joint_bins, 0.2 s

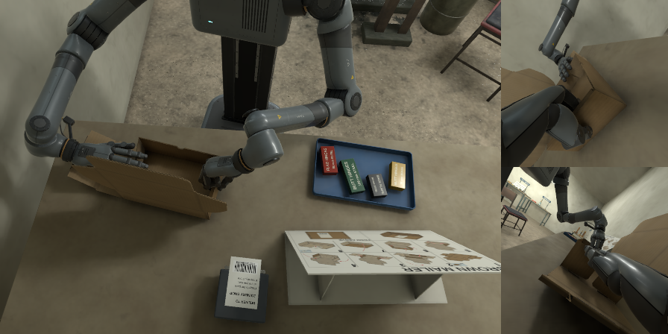R joints 24 51 -17 78 119 -86 -82, 521 -249 7, -6 47 -88, 0 88 47, 29, tips 58 103 74, 33 144 96, 6 153 101, -22 142 99. L joints 22 30 -30 115 56 -71 -46, 533 36 44, 33 -7 -94, -1 100 -8, 4, tips 16 -35 122, 24 -55 124, 6 -56 123, -14 -43 56. Torso joints 581. Base. Camera 870 168 921, -43 -5 -90, -21 98 5

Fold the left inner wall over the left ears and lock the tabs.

128 128 128 128 128 128 128 67 128 128 128 128 128 128 128 128 128 128 128 129 135 127 118 127 112 121 141 2 129 127 128 128 128 128 128 127 129 128 128 128 128 128 128 128
